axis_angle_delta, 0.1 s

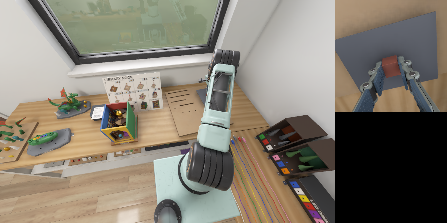R 602 -344 861, 1 -18 -98, 100 8 -1, 29. Base. Head -10 55. Camera -9 122 1570, 56 -10 -82, -17 -99 0

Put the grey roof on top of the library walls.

position: -1.1 4.2 3.4; rotation: -0.24 0.93 0.27 0.1; gripper: 2.0
base: 0.0 0.0 0.0
